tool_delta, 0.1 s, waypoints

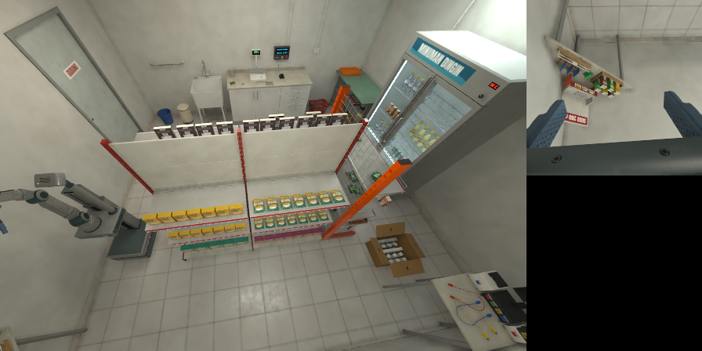R -1665 1138 331, 14 81 -57, 97 0 23, 110. Base. Camera 1804, 1 82 57, 100 -2 0

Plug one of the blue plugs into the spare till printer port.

R500501500500500500500 B569501512
